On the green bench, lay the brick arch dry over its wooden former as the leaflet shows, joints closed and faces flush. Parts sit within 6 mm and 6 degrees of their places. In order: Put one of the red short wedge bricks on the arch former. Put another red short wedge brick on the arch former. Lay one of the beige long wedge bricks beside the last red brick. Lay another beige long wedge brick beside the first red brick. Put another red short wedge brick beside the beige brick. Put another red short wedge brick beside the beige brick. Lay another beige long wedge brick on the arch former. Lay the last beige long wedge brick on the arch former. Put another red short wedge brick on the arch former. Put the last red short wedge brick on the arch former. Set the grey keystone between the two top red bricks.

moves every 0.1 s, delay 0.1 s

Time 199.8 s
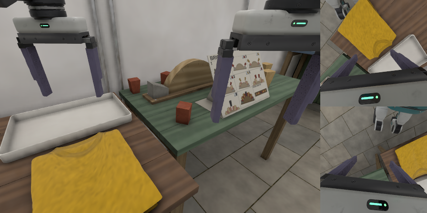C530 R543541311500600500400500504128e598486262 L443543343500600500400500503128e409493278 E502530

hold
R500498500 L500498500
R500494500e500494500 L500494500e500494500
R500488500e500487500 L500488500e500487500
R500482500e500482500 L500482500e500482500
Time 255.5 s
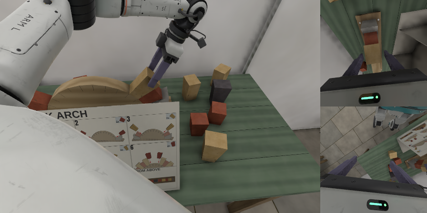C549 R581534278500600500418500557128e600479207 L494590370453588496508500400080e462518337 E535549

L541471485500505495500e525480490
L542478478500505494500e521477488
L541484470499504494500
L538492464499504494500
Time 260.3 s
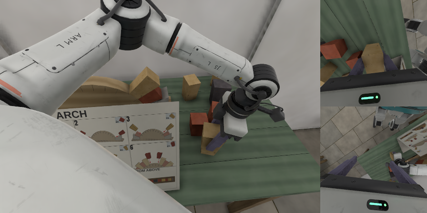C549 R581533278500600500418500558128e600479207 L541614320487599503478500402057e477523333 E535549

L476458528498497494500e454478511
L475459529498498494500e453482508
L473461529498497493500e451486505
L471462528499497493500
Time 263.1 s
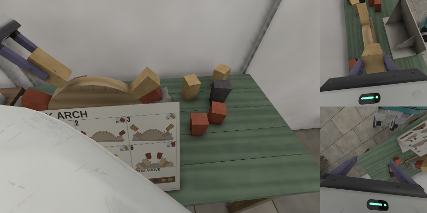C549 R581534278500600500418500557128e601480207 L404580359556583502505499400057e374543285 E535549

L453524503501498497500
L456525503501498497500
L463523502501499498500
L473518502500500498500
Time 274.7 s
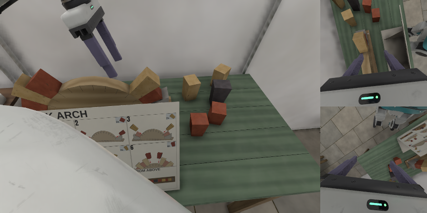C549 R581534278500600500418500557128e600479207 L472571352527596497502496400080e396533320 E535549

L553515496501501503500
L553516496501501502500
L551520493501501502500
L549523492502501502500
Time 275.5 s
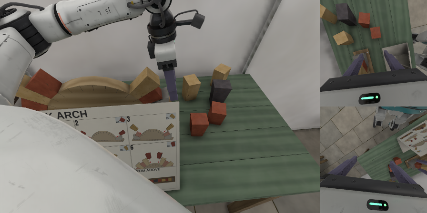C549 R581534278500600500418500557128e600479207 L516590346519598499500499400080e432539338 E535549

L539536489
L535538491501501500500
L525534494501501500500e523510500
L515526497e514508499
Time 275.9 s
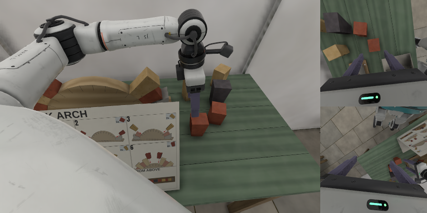C549 R581534278500600500418500557128e600479207 L533606341517599499499499400080e447544339 E535549

L506514499
L501505499
hold
hold
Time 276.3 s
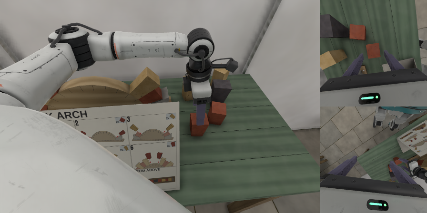C549 R581534278500600500418500557128e600479207 L535611341517599499499500400080e448546339 E535549

L503513501
L505526501500499500500
L506534501
L507536500
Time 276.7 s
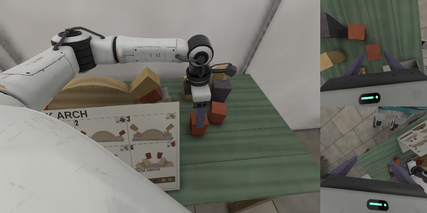C549 R581534278500600500418500557128e600479207 L537619341517598499500499400080e450550338 E535549

L506532500
L504524500501500500460
L502514500501500500460
L501506500500500499460
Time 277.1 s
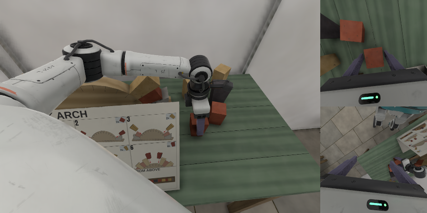C549 R581534278500600500418500558128e600479207 L539631341517599500500500400080e453555336 E535549

L500502500
L500501500500500500460
L500500501501500500460
L500499501500500500490
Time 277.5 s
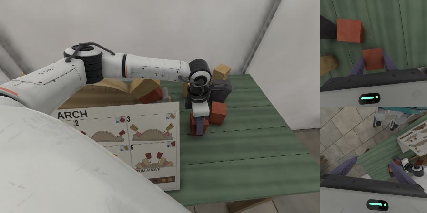C549 R581534278500600500418500557128e600479207 L539632341517598500500500400057e453556336 E535549

L500493502500500501490
L499485503500500501490
L498471505500499502500
L495458510501499504500
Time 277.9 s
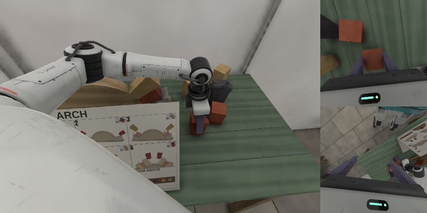C549 R581534278500600500418500558128e600479207 L538628341516599499500499400057e453553337 E535549

L491452515500499506500
L486452519500499508500
L481453519500499509500
L478452517500499508500
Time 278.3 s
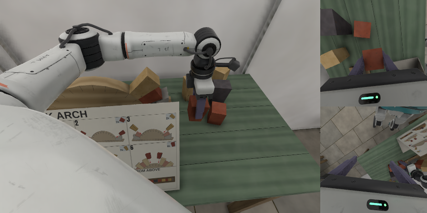C549 R581534278500600500418500558128e600479207 L533609349506600500502500400057e455542339 E535549

L476453516500499508500
L474454515500499507500
Re500500499 L472456514500499506500e493475501
L471457513500499506500e488468499
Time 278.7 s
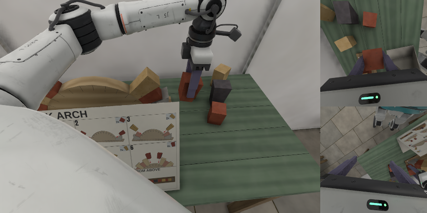C549 R581534278500600500418500557128e600479207 L523589355495600500503500400057e453532339 E535549

L469459513500499505500e484462497
L466461514e477462495
L461468515e470470494
L457477516e467482494
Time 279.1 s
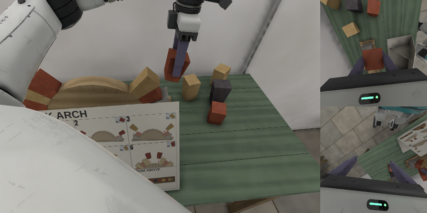C549 R581534278500600500418500558128e600479207 L508572362490599500504500400057e443517338 E535549

L454491514500500501500e466495495
L452504512500499504500e470503496
L453517509499499510500e479507497
L458526506499498514500e491505499
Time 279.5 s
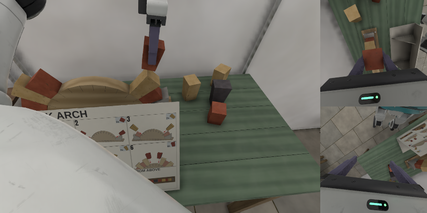C549 R581534278500600500418500557128e600479207 L488571368486599499505500400057e430517336 E535549

L466531503499498517500e503501501
L473530502499498517500e511498502
L481525501499498514500e514500503
L487519499500498511500e511501502
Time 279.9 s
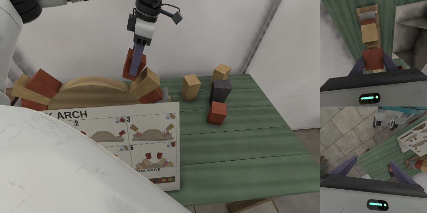C549 R581534278500600500418500558128e600479207 L474585369463593496508499400057e433518337 E535549

L493510499500499506500
hold
hold
hold
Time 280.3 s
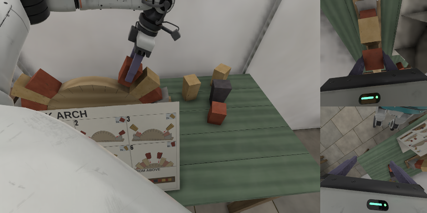C549 R581534278500600500418500558128e600479207 L471589369456590496509500400057e435518337 E535549

L501505500
L500513500
L499517499
L499515499
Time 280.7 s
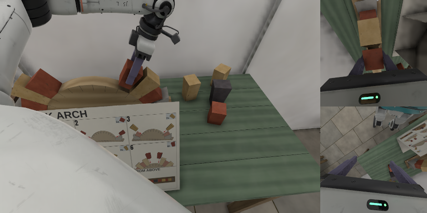C549 R581534278500600500418500557128e600479207 L471594369456590496509500400057e435520337 E535549

L499509499
L499504500
L499502500500501501500
L499503500500500501523
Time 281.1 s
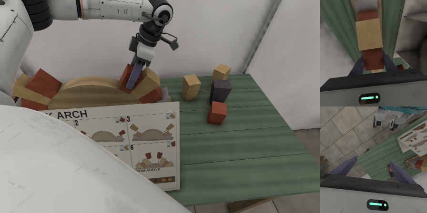C549 R581534278500600500418500557128e600479207 L470597369456590496509500400057e434521338 E535549

hold
L500500499
hold
hold
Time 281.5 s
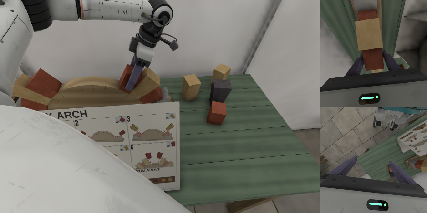C549 R581534278500600500418500557128e600479207 L470597369456590496509500400080e434521338 E535549

L500500500
L500499500
L504493500500501500500
L509484501500503500500
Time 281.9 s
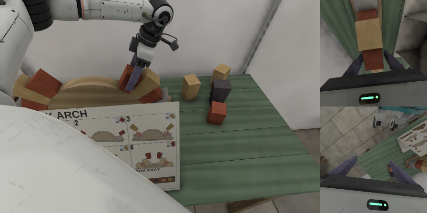C549 R581534278500600500418500558128e600479207 L471596369456590496509500400080e435521338 E535549

L518472502500507499500
L525463503500512499500
L529462504500516499500e520477497
L530465506500518499500e522473495
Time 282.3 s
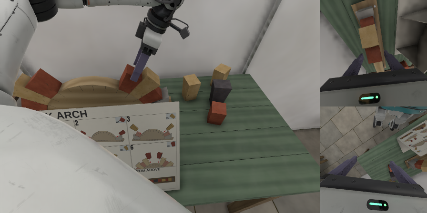C549 R581534278500600500418500558128e600479207 L480582370457590503492500400080e441514337 E535549

L531470508500519499500e523478495
L531477509500519500500
L533486510500519500500
L535494510500520499500
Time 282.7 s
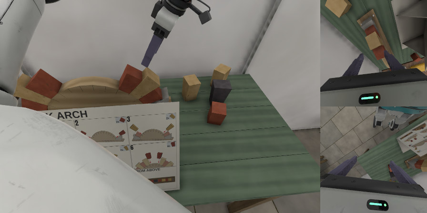C549 R581534278500600500418500557128e600479207 L494572374460590515464500407080e452508335 E535549

L536502509500520499500
L536507509500519499500
L537511509499519499500
L537514508499520498500
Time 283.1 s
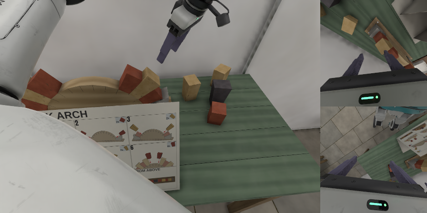C549 R581534278500600500418500557128e600479207 L510574378467591525438499421080e462509334 E535549

L535519507499520498500
L532523506499519498500
L531529506498519498500
L529534506498519498500
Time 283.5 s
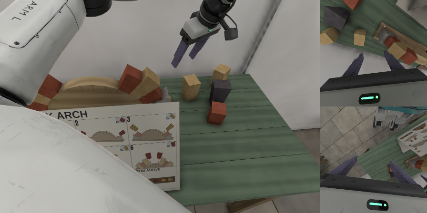C549 R581534278500600500418500557128e600479207 L525584380478593531418499443080e470515334 E535549

L528537507498519498500
L526537508498519498500
L522533507499516499500
L516526505500512499500
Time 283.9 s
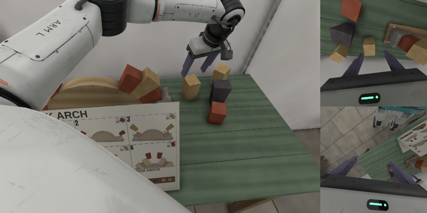C549 R581534278500600500418500557128e600479207 L536600383488594532406499467080e475524334 E535549

L509515503500506499500
hold
hold
hold
L499510504
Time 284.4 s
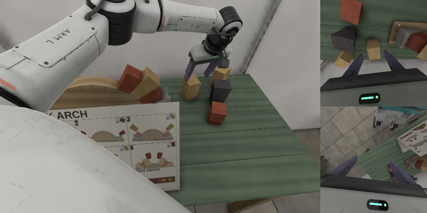C549 R581534278500600500418500557128e600479207 L538604384490594533404500472080e476527334 E535549

L498520508
L497528509
L497530511
L496531511
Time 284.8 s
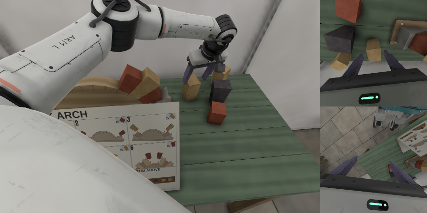C549 R581534278500600500418500558128e600479207 L537613387490594533404500472080e479533333 E535549

L496530511
L498525508
L498518506500500500460
L499510504501500499460
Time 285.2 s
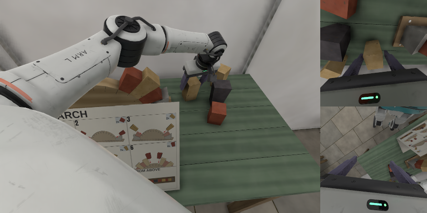C549 R581534278500600500418500557128e600479207 L536625392490594533404500472080e482541331 E535549

L500505502501500499460
L500501501500500500500
L500500500500500500460
L501500500500500500460
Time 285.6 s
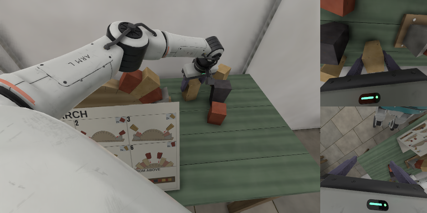C549 R581534278500600500418500557128e600479207 L536627393491594533404500472057e481541332 E535549

L501499500500500500490
L501494500500500500490
L501485500500501500490
L501469501
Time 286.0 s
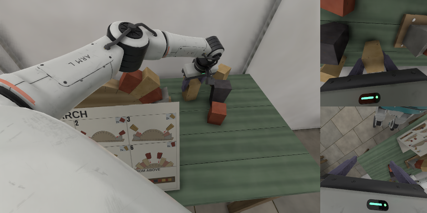C549 R581534278500600500418500557128e600479206 L536626392491594533404500472057e481540331 E535549

L500455501
L499445500501499500500
L498442499502499501500
L496442499503499502500
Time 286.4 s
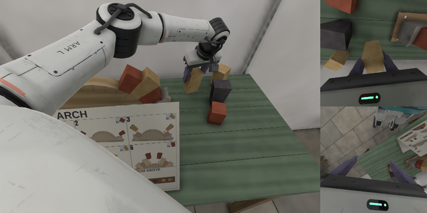C549 R581534278500600500418500558128e600479206 L536607393490594534404500472057e477528333 E535549

L493444499505499503500
L492444498506500503500
L492444496505500503500
L492444495504499502500
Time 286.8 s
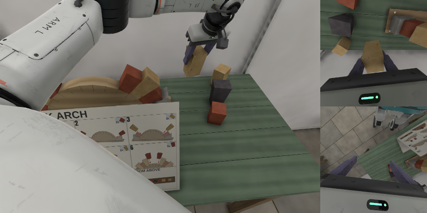C549 R581534278500600500418500557128e600479207 L533583392486590541404498472057e473516333 E535549

L494445493503499502500
L495446490501500501500
L496446487498500499500
L496447484493500497500
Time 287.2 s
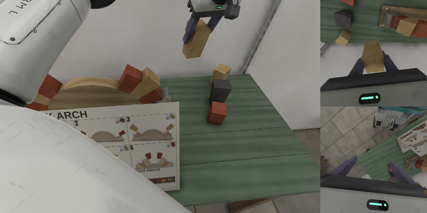C549 R581534278500600500418500557128e600479207 L530560389485589543404497471057e471505330 E535549

L496450483488501495500
L496459483486501494500
L495470483484500494500
L496488484484500494500
